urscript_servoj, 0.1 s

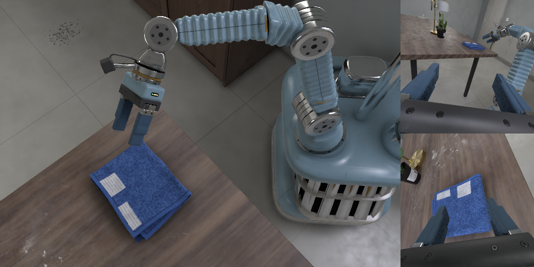R joints 71 -8 -7 78 41 63 145, 272 -694 846, 72 -31 -62, -64 -64 -42, 67. L joints -10 -31 -7 126 63 72 91, 286 102 906, 22 -97 -7, -97 -22 5, 94. Torso joints 182. Camera 619 -511 1575, -44 -3 -90, -6 100 0
servoj([1.2375, -0.1390, -0.1225, 1.3697, 0.7243, 1.1043, 2.5370]) # right
rq_move(73) # right
servoj([-0.1685, -0.5349, -0.1149, 2.1910, 1.1080, 1.2488, 1.5797]) # left
rq_move(0) # left
set_torso([0.182])

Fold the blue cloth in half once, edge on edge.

servoj([1.2447, -0.0556, -0.1829, 1.3547, 0.8403, 1.2011, 2.5054]) # right
rq_move(89) # right
